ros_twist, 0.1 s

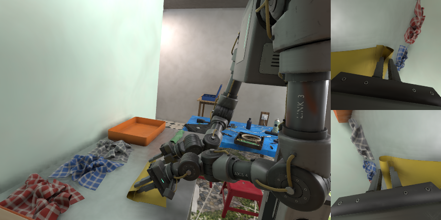R 430 -50 29, 82 6 -57, -57 -4 -82, 23. L 417 137 31, 82 7 -57, 56 5 82, 14. Base. Camera 201 670 452, 25 -94 -21, -96 -27 8

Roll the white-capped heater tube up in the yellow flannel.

right_twist: {linear: {x: 0.000, y: 0.000, z: 0.000}, angular: {x: 0.00, y: 0.00, z: 0.00}}
right_gripper: {position: 0.020}
left_twist: {linear: {x: 0.000, y: 0.000, z: 0.000}, angular: {x: 0.00, y: 0.00, z: 0.00}}
left_gripper: {position: 0.011}
cmd_vel: {linear: {x: 0.000, y: 0.000}, angular: {z: 0.00}}
